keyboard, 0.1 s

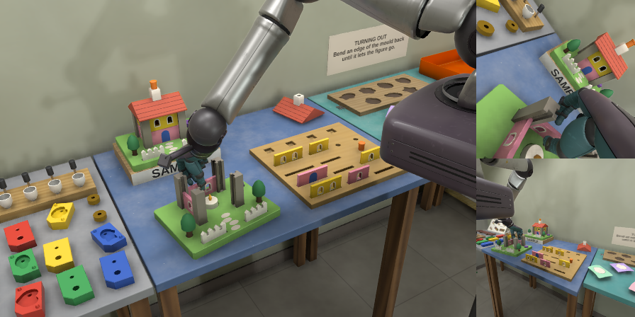R -128 617 901, 15 98 12, -61 0 79, 24, tips 15 27 125, 23 66 126, 7 66 126, -10 40 66, -21 39 60. Base. Camera 671, -2 52 85, 100 4 0

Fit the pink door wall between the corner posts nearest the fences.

> r11
